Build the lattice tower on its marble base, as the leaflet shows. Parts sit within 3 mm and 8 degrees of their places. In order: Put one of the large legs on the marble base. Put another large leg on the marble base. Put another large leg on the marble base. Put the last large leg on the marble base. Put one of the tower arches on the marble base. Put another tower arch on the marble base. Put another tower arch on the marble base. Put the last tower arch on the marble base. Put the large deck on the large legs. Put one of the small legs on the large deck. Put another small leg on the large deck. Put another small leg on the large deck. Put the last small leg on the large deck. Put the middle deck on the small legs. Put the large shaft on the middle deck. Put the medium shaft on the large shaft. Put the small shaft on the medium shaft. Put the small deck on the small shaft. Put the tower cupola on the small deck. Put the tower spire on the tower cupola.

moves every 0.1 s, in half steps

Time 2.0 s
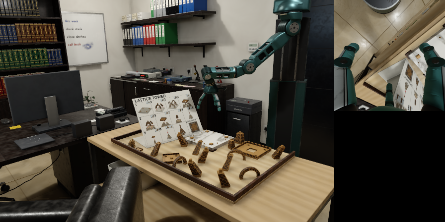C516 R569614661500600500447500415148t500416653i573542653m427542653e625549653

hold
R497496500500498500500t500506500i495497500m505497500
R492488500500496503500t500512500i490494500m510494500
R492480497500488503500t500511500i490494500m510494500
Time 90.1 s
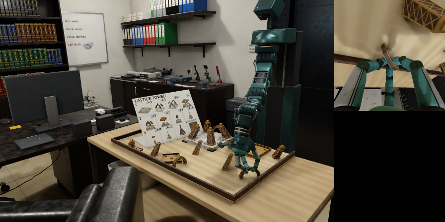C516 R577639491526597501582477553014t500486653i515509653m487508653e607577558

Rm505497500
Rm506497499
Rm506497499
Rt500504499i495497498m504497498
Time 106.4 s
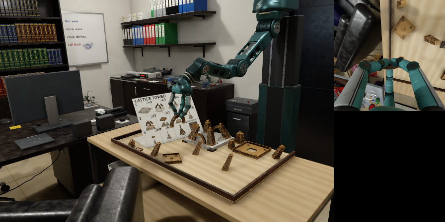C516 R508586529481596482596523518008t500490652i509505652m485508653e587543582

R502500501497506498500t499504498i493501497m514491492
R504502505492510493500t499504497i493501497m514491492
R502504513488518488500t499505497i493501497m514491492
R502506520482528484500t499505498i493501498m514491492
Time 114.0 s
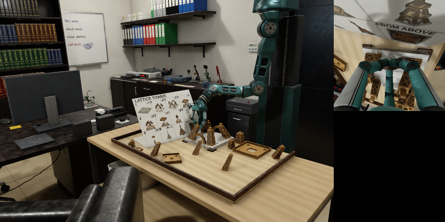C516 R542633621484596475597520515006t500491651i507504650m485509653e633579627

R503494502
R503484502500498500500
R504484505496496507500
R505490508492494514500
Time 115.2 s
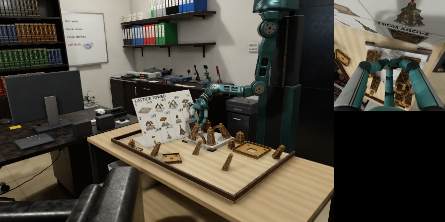C516 R542631622482594470595524518007t500491651i508504650m485509653e635579628

R495504501499500490500
R496508500500500493500
R498508499
R501508498
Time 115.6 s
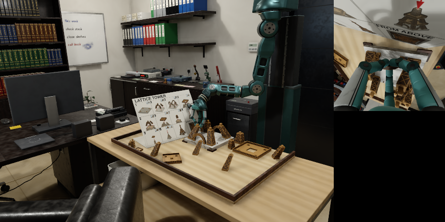C516 R542633622486594470596520518007t500491651i508504650m485509653e631579628

R501510498
R500514500
hold
hold
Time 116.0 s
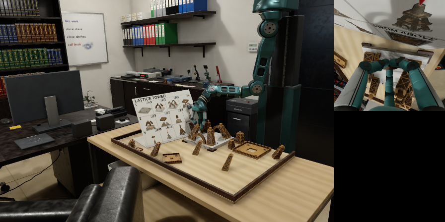C516 R542635622486594469596520518007t500491651i508504650m485509653e631579628

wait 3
Rt500503499i497498498m507496497
Rt500500501i499500500m501500500
Rt500499500i501500500m499500500
Rt500498500i502501500m499501500
R501502498t500497499m499501499
Rt500497500i503502500m498501499
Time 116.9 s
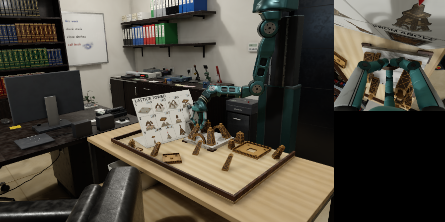C516 R542635622486594470596520518011t500489651i509505651m482510654e631579628

Rt500490500i509505501m494504499
Rt500488501i511506501m493504499
Ri509505502m496502500
Rt500494501i506503501m500500499
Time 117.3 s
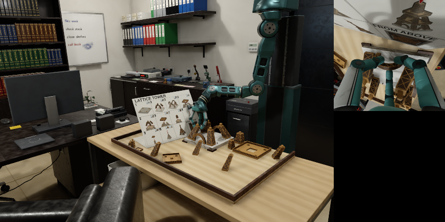C516 R542635622486594470596520518031t500477652i519511652m477513653e631579628

Rm502499500
hold
R500496500
R500486500
R500472500
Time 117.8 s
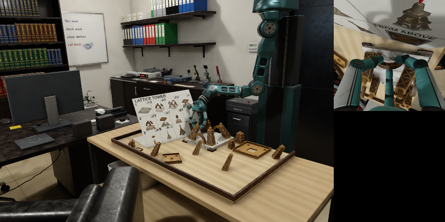C516 R542633622486594470596520518032t500475653i521512652m479512653e632579628

R499458502
R498446496498498499500
R493436489496498500500
R487430476493496503500
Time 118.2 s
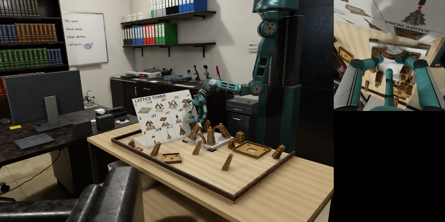C516 R541622621486594468596521518032t500475653i521512652m479512653e630579628

R479430462491492506500
R471432443488488509500
R465434430486484512500
R463438426485482514500
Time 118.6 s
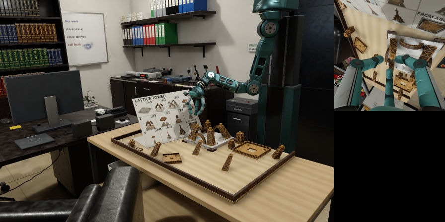C516 R535607609483590460593529524032t500475653i521512652m479512653e625578628

R465444430487482513500
R472454441488484512500
R478464452491486511500
R484472465493490508500
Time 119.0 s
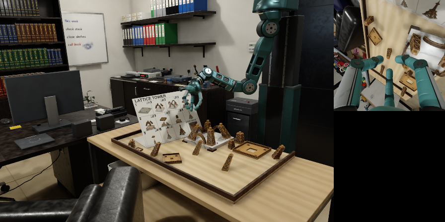C516 R529597596481585450586539532032t500475653i521512652m479512653e618576627

R490482478
R495490490498498503500
hold
R500500500
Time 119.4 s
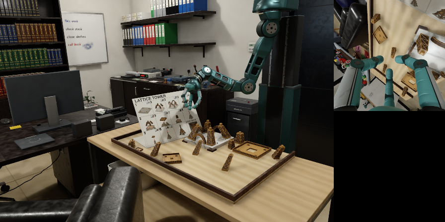C516 R527594593480583448584542534032t500475653i521512652m479512653e616576627

hold
hold
B497500496
B487500485
B472501469
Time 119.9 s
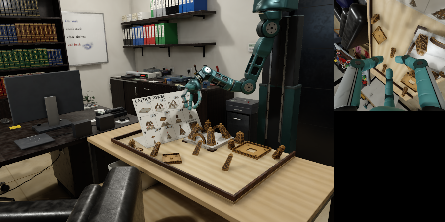C516 R528595594479583449585541533032t500475653i521512652m479512653e618576628

B458502451
R509492512 B449503439
R508494511 B443504432
B440505430
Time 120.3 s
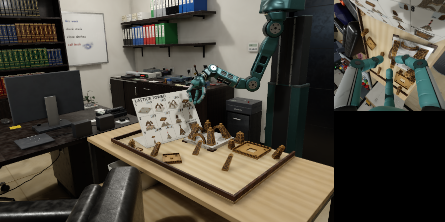C516 R540594630471583452589542519032t500475653i521512652m479512653e633576648

B442505434
B448504442
B457503453
B470502468
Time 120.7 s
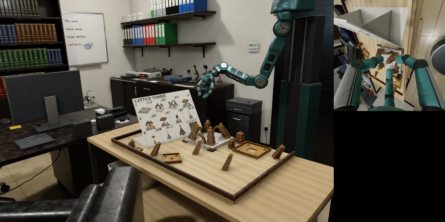C516 R559594664463583458591542503032t500475653i521512652m479512653e653576665

R495502495 B484502483
B493502492
R491506492 B491502487
B481502472
